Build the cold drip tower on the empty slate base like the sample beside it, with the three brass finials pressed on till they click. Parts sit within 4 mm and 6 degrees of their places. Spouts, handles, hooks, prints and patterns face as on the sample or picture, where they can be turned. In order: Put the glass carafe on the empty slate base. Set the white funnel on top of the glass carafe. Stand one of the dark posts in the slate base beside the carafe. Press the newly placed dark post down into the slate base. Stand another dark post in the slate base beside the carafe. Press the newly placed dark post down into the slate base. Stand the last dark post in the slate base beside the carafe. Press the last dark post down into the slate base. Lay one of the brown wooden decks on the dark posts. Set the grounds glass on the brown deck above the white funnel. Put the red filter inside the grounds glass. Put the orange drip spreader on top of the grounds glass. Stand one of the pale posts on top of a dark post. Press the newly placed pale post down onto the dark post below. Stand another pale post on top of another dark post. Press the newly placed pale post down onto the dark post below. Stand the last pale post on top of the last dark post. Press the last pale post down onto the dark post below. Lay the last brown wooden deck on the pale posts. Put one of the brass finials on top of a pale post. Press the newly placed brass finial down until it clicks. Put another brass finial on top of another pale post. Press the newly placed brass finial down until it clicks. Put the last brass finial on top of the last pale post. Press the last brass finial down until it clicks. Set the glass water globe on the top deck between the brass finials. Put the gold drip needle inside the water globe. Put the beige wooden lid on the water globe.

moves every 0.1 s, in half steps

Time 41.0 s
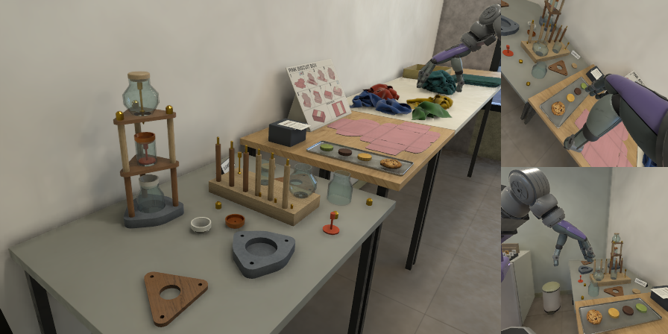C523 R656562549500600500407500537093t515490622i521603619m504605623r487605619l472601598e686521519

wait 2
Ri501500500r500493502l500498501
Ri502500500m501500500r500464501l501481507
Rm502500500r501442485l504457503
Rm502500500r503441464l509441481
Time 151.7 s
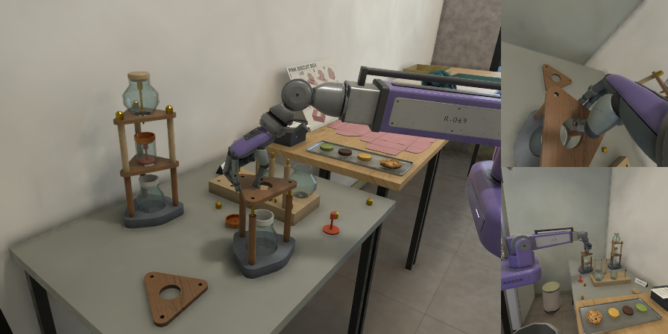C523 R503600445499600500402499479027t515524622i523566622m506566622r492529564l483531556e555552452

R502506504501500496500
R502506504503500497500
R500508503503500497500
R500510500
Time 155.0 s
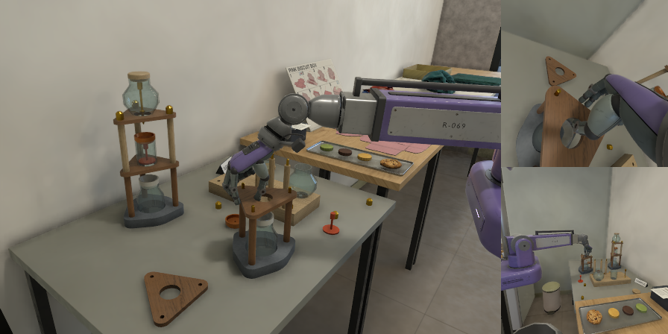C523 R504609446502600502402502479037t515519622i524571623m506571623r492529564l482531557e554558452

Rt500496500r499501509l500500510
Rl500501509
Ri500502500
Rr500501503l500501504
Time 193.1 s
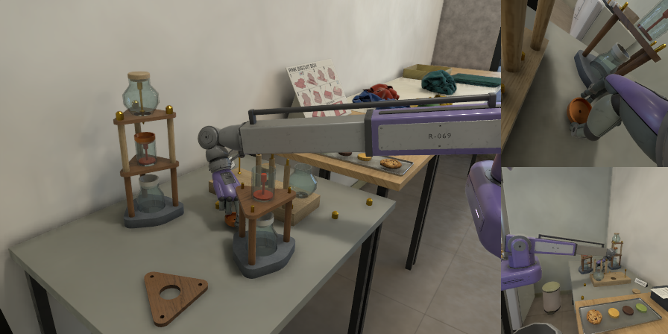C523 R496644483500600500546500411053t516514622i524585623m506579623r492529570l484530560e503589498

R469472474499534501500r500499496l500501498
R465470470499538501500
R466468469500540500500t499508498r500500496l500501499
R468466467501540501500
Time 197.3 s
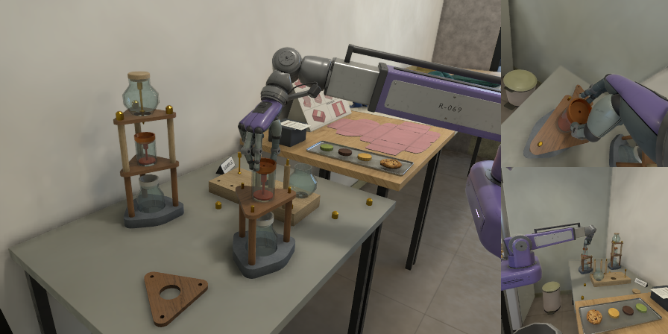C523 R514587448505599489434495425053t516514622i524585623m506579623r492528565l483531557e551542470

R503512503t500506500m500494499
R503508503t500502500m500498500r500500499
Rt500499500m500501500r500500499
Ri500501500r499500500
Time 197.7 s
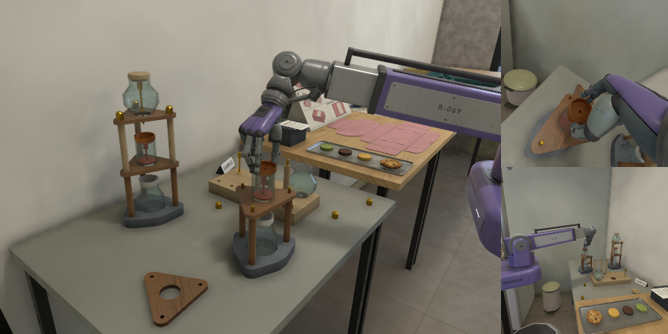C523 R514588448505599489434495425054t516513622i524585623m506580623r492528565l483531557e551544470

Rt500499500i500502500m500501500r499500500
Rt500499500m500501500r500500499
Rt500497500i500504500m500503500r501500500
Rt500494500i500506499m500506500r500500503l500500504
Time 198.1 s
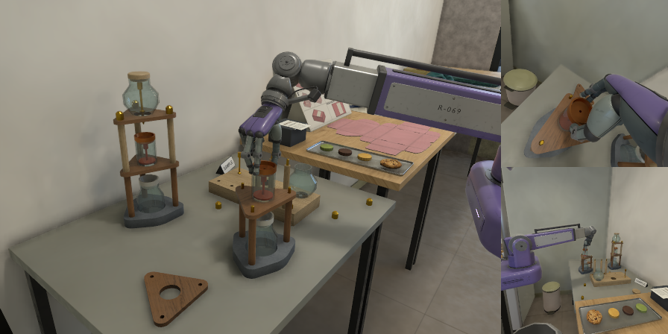C523 R514589448505599489434495425060t516511622i524588623m506582623r492528565l483531557e551544470

Ri500506499m500508500r500501506
Rl500501509
Rr499503506l500500505
Ri500499500r499502505l499501505
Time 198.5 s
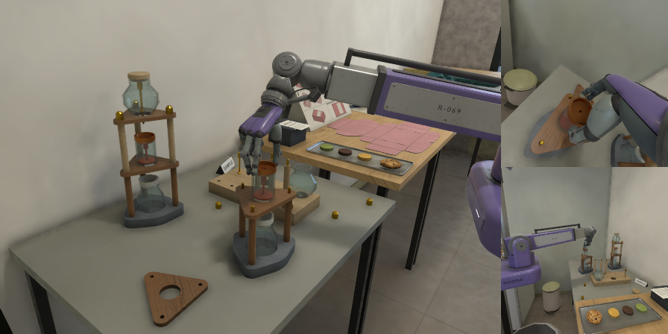C523 R514589448505599489434495425070t515507622i524593622m506589623r492530573l482531565e551544470

Rl499501504
Ri500498500r500501503l500501502
Rl500501502
Ri500498501r500500502l500501502
R503492500l500500503
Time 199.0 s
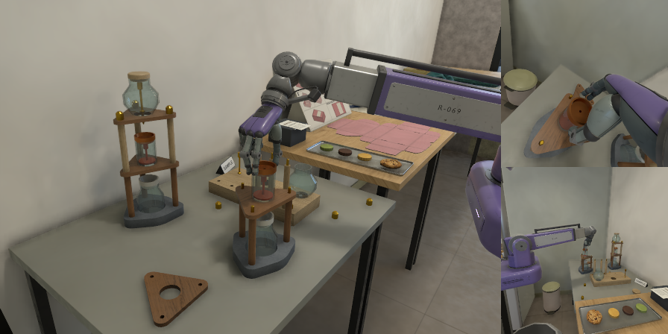C523 R514589448505599489434495425068t515506622i524590623m506589623r491531578l482533569e551544470

R503480500
R503468506500502500500t500503500i500494500m500497500
R506462517501506501500t500506500i500491500m500493500
R516462539501512501500t499509500i500489500m500490500
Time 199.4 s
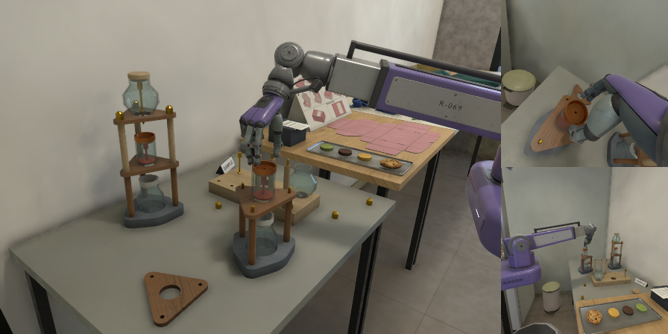C523 R514582450504599490432496427058t516510622i524582623m506585623r491531578l482532570e552540470

R527468563504518501500t499510500i500489500m500490500
R536480582507522501500i500489500m500489500
R542494596509522502500t500505500i500495500
R544508600509520502500t500505500i500495500m500494500
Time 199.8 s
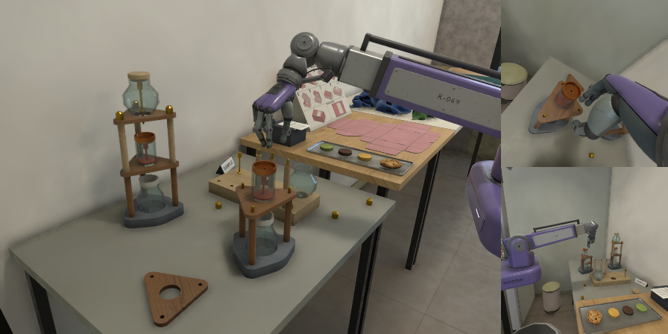C523 R521580466502600493422497438037t515520622i524571623m506572623r491531578l482532570e561536479

R545520602509518502500t500506500m500495500
R544532597509518502500t500499500i500499500m500498500
R542542590507516501500t501503499i500497500m500496499r500500498l501500499
R536546576506514500500t500501500i500499500m500499500r500500499l501500500
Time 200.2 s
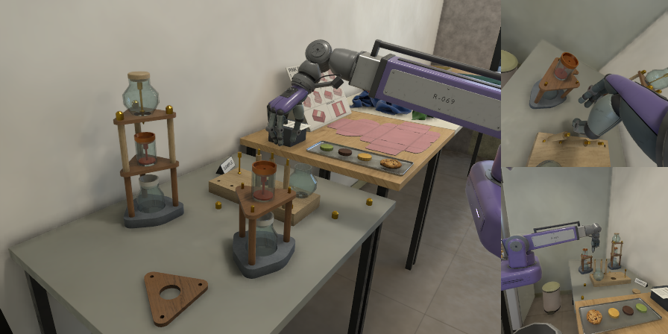C523 R530586485500600498415499447030t515523622i524568623m506568623r491531578l482532570e572540490

R529548557506514500500
R518544536t500505499i500499499m500498499r500500499
R509536517503506500500t500503500i500501500m500501500r499500500
R503524506m500501500r499500500
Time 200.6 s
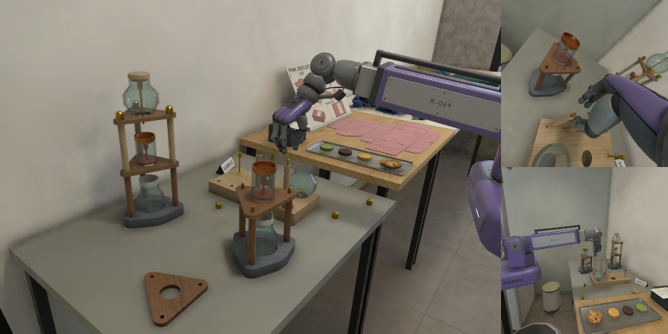C523 R533595492500600500412500453026t515526622i524568623m506568623r491531578l482532570e576547495

Rr500499500
Rr501500500
hold
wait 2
R501508501
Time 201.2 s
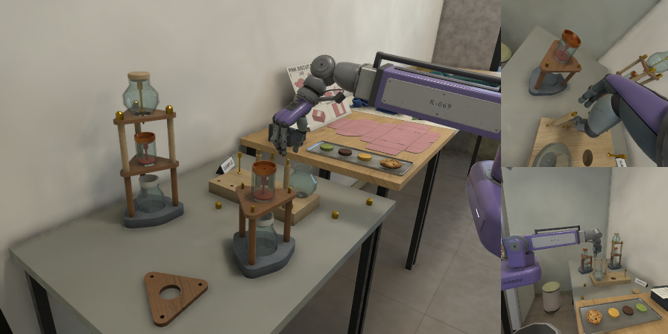C523 R533596492500600500412500453027t515526622i524569623m506568623r492531579l482532570e577549495

R501516501
R501526501
R501532499
R501536499
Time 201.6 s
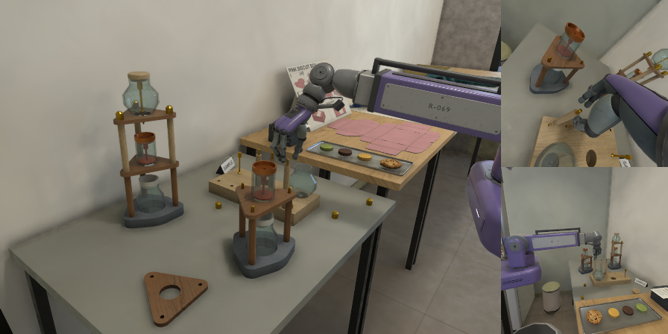C523 R533602492500600500412500453027t515526622i524569623m506568623r492531579l482532570e577553495

R501534501
R501530501
R501522501
R503512500
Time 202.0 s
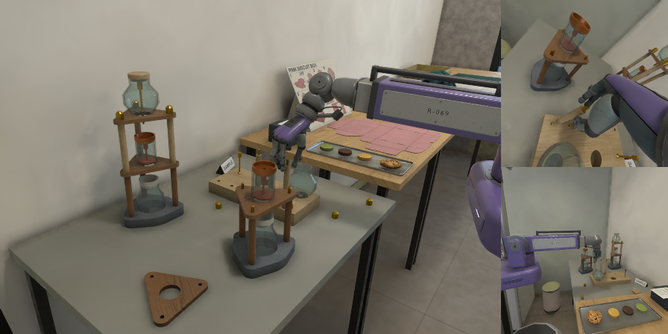C523 R533607492500600500412500453027t515526622i524569623m506568623r492531579l482532570e577558495

hold
hold
R500498500
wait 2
Rt500502500i500497500m500498500
Rt500505500i500494500m500495500
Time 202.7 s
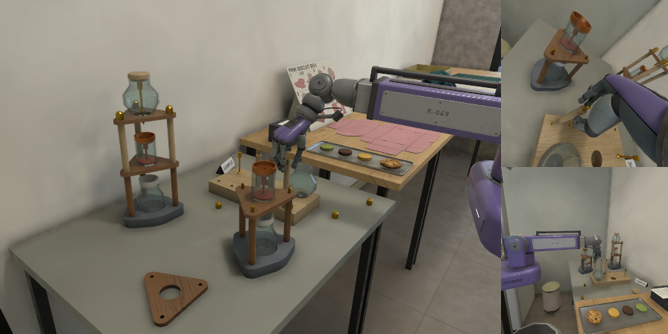C523 R533608492500600500412500453025t515528622i524567623m506567623r492531579l482532570e577558494

Ri500494500m500495500
Rt500504500i500494499m500495500
Rt500504500i500495499m500495500
Rt500504500
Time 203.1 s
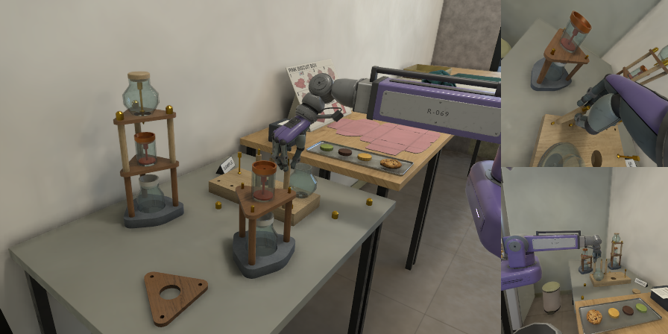C523 R533608492500600500412500453013t515533622i524560622m506561623r492531579l482532570e577558494

Rt499500500i500503501m500499500
Rt500507497i499500500m500497498r500499498l500500499
Rt501514495i499495499m499493497r500499496l501499497
Rt501512496i499495499l502499496
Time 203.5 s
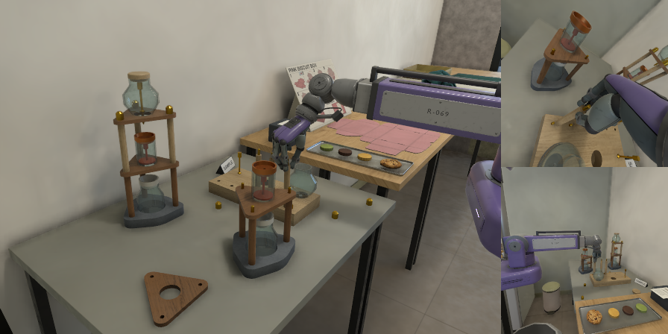C523 R533608492500600500412500453010t516535621i523560622m506560623r492531576l482531568e577558494

Rt501508497m500494497r500499496l502499496
Rt501509497m500493497r500499496l501499496
R501496501r500499496l501499496
R501486501t501512496i499495499m500492497r500499496l501499496
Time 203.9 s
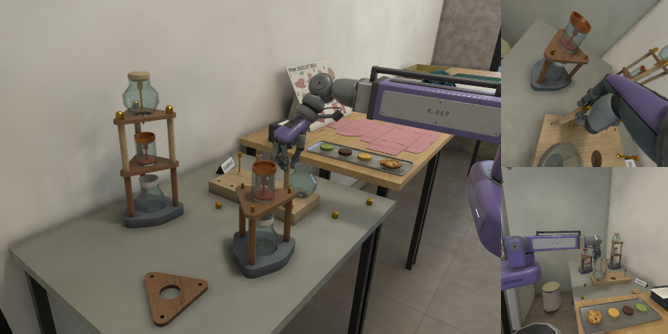C523 R533607492500600500412500453010t516535621i523559622m506560622r492530572l484530563e577558494

R500474500r500499496l501500497
R496456496r500499496l500500498
R488440492500502500500m499492497r500499496l500500498
R474424481501504499500
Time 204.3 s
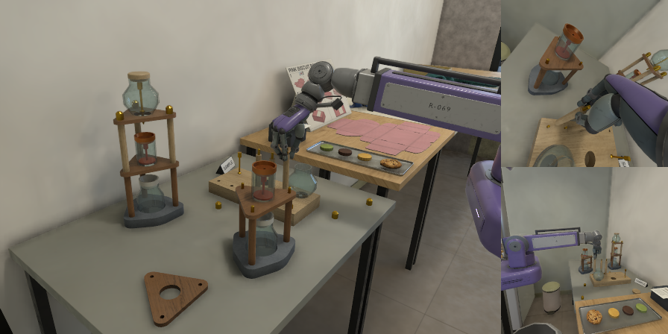C523 R531598491500600500411500454010t516535621i523559622m506560623r492528568l484530559e576552494

R461414469500506497500t500512496i500496499r500500496l500501499
R449410461500506497500
R446412455500506497500
R440418450503504497500r500500497l500501499
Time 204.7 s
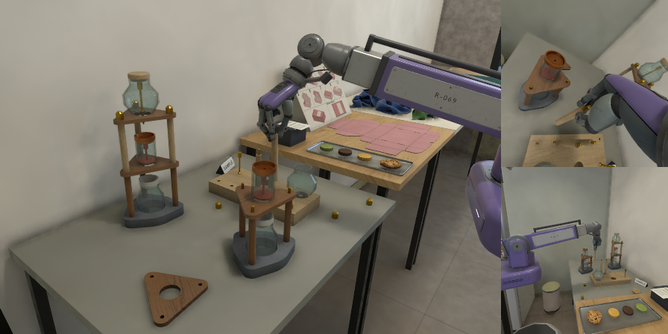C523 R521580483503600501410503457009t515535621i524559622m506560623r492528566l483531557e567537488

R437424442503504494500
R431434436503502494500t500511496m500493497
R431442431503500494500t500510496i499497499
R429452426504498493500t500509497
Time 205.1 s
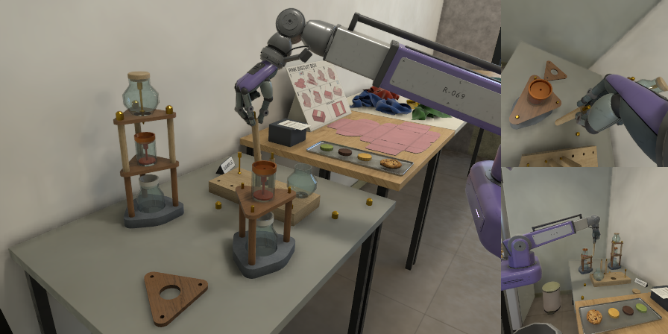C523 R507568470508600504410508458010t515535621i524559622m506560623r492528564l483531556e552524477

R430458422502496491500
R433466416504496490500
R438472410505494488500
R454482403507494487500
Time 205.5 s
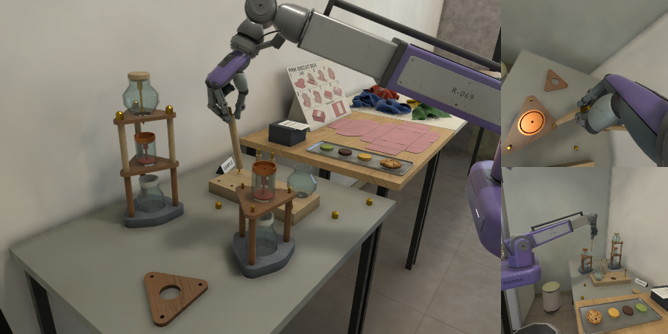C523 R494562453516598508412518456010t515535622i523559622m506560623r492528564l483531556e534516463

R470492399508492486500
R496506398509492484500
R516518403508492483500
R529530418505498486500
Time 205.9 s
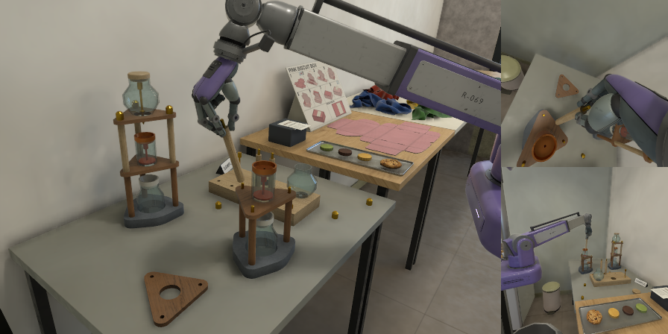C523 R493564433526595515417530453010t515535622i523559622m506560623r492528564l483531556e525515444

R529534439504502490500
R521534465503504494500
R511528485
R506516497
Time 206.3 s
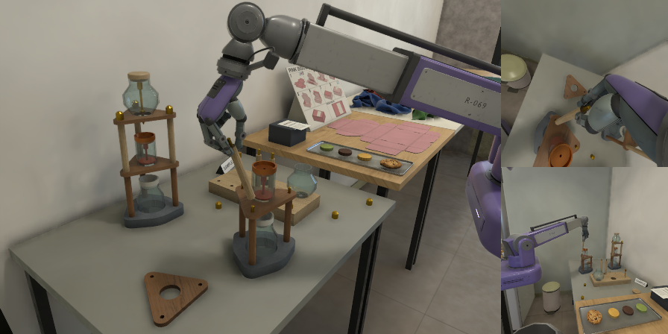C523 R496570426530594516418534455010t515535622i523559622m506560623r492528564l483531556e527520435

hold
hold
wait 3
R501504501
R501510501497500500500
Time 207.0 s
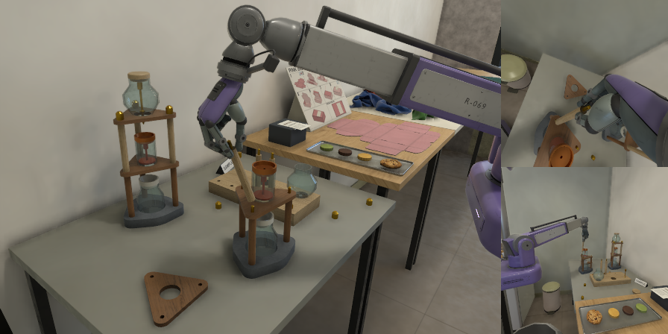C523 R496572426530594516418534455010t515535622i523559622m506560623r492528564l483531556e527521435

R501512501
R503512503496502502500
R503510503
R504506504499500501500
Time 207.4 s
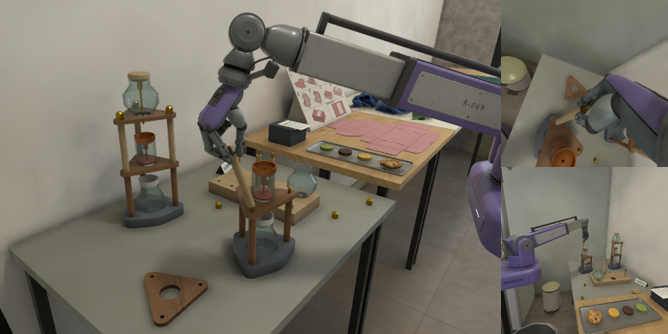C523 R496574426530595513417533455010t515535622i523559622m506560623r492528564l483531556e527524436

R506502503
R510500504
R510498504
R512496505
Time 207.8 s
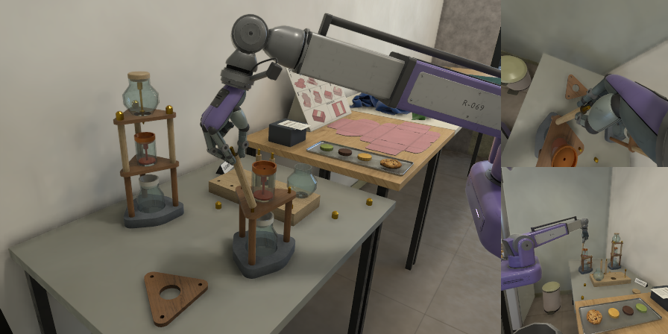C523 R498575427530595513417532454010t515534622i523559622m506560623r492528564l483531556e529525437

R513494507499500504500
R517492508496500510500
R527492512492500517500t501511496
R535492516488500525500
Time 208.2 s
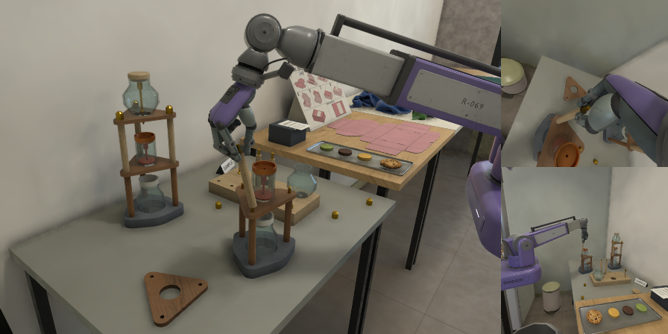C523 R501574428521597510415524453010t515534622i523559622m506560623r492528564l483531556e535525439

R540494518487500529500
R539496517488500530500
R536498517488500527500
R527498514490500523500
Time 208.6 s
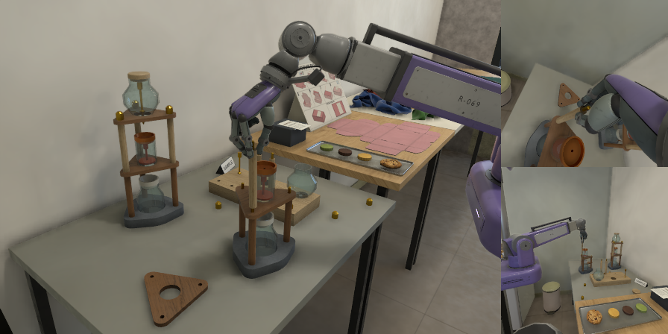C523 R508573431502600502412503452010t515534622i523559622m506559623r492528564l483531556e552529445

R516502509
R507504504
R499504499
R496504499
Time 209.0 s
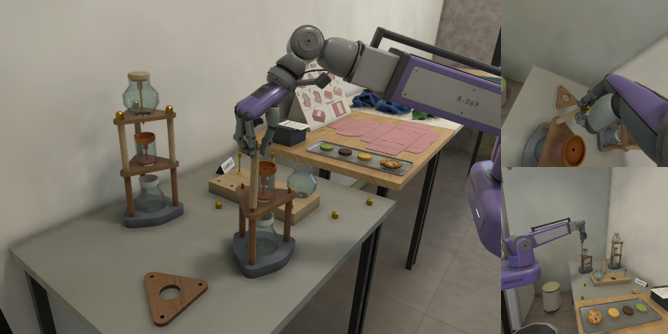C523 R508573431498600500412498452009t515535621i523559622m506559623r492528564l483531556e556531446

hold
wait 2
R500502500
R499500501500500500500t500508498i500498500m500495498
Rt500503499i500499500m500498499
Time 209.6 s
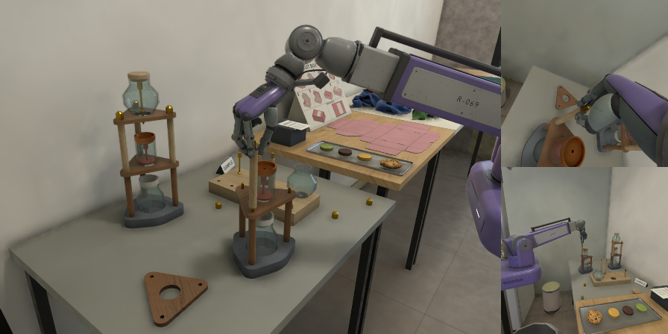C523 R508573431498600500412498452010t515534622i524559622m506560623r492528564l483531556e555530446

R501500501t500499500i500501500m500501500r499500500
Rr499500500
Ri500501500m500501500r501500500
Rt500499500i500501500m500501500r501500500
Rt500497500i500503501m500503500
Rt500494500i500506501m500506500r499500503l500500502
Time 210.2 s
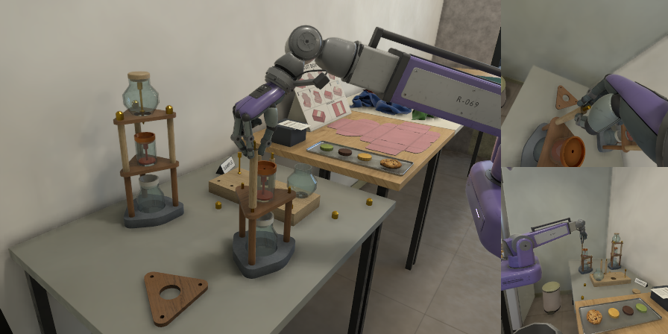C523 R508574431498600501412499452015t515532622i524561623m506562623r493528564l483531556e555531446

Rt500496500m500505500r499499505l500499506
Rr499501508l500500510
Rl500500505
Rr500501504l499502508
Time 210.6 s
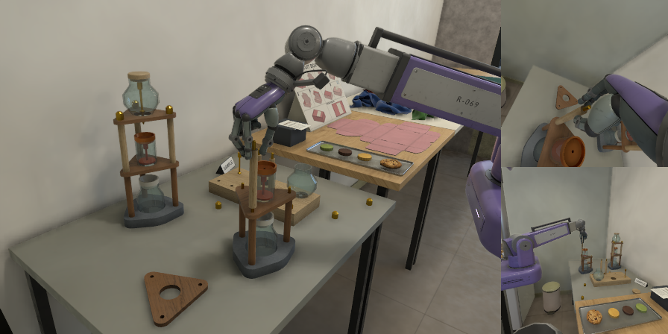C523 R508574431498600501412499452024t515528622i524566623m506567623r492529573l483531564e555531446

Rr500501503
Rr500501503l500501505
hold
Rr499501502
R501492501t500497500i500504499m500503500
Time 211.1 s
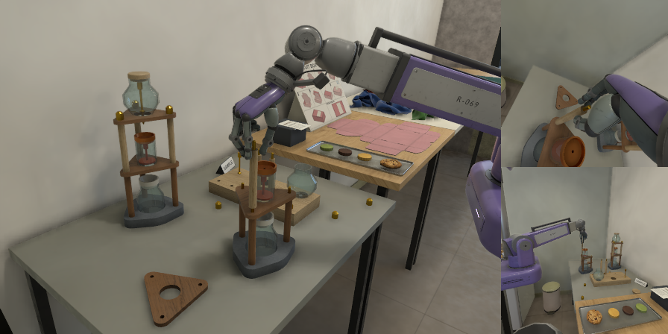C523 R508574431498600501412499452024t515528622i524566623m506567623r492530577l482532570e555531446

R501480501t500494500i500508500m500506500
R503464503t500491500i500510499m500509500
R504448504
R509448511
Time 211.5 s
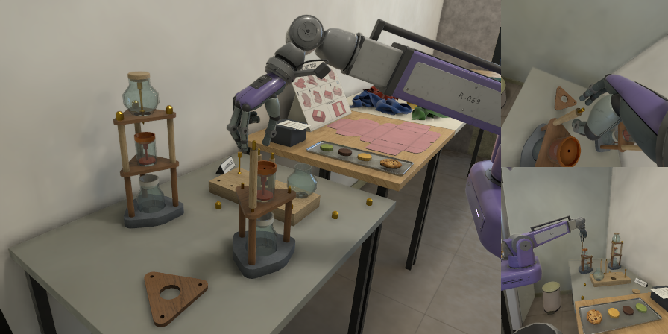C523 R508567431498600501412499452041t515520622i524576623m506576623r491531578l482532570e555525446

R518466522499500499500i500501500
R524484527500500497500
R524496527500500497500
R519498520500500497500
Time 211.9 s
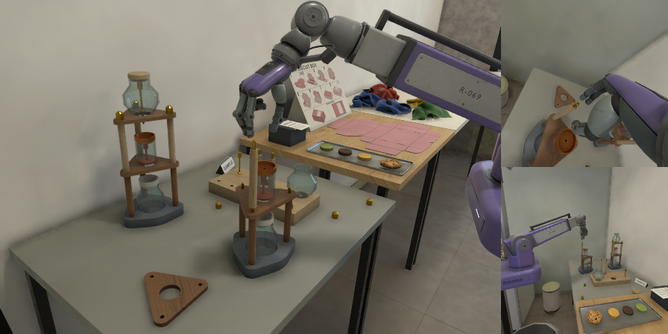C523 R511563435499600500412500452044t515518622i524577623m506577623r491531578l482532570e558522450

hold
R504502504
R501510501
R501518501
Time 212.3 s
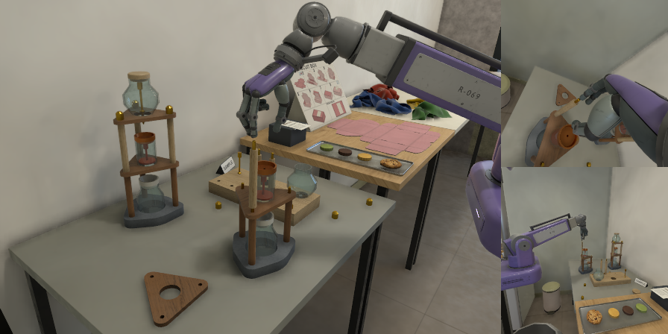C523 R513564437500600500412500452044t515518622i524577623m506577623r491531578l482532570e559523451

R503522503
R503522503
R504526504
R503530503
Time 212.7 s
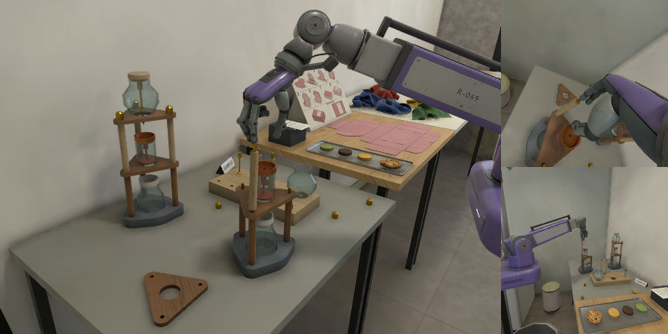C523 R513568437500600500412499452043t515518622i524576623m506577623r491531578l482532570e559526451

R503528503
R501524501i500501500
Ri500502501
hold
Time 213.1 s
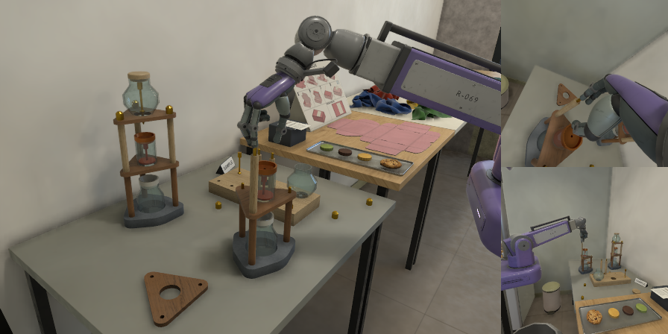C523 R513569436498600499412498453044t515518622i523577623m506577623r491531578l482532570e560528451

hold
R500508503i501501500
R500494503t500501500i501495500m500498500
R499478504t500505500i500491500m500495500
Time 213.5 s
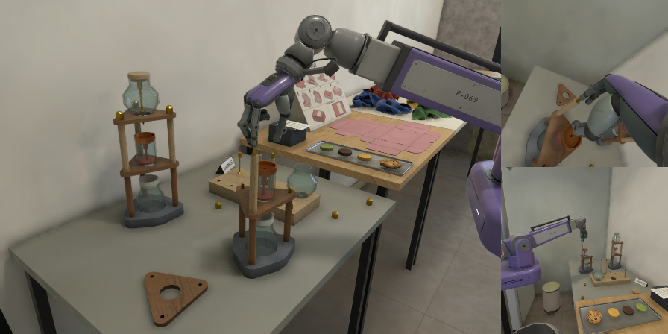C523 R513569437499600499412499453043t515518622i524576623m506576623r491531578l482532570e560527451

R500462508503502497500m500495500
R500464524501508499500t500504500m500495500
R498478547501514499500t500503500m500496500
R494496574500520500500t500503500
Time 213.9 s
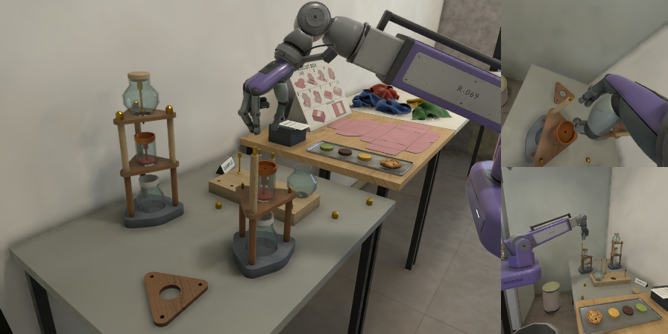C523 R513563441500600500410500457031t515523622i523569623m506570623r491531578l482532570e559522453

R494510595500526500500t500501500i500498500r500500499
R496524608500528500500t500506499i500496499m500497499r500500497l501500499
R497532609500524500500t500502500i500500499m500499500r500500499l500500501
R500538609501518501500m500501500
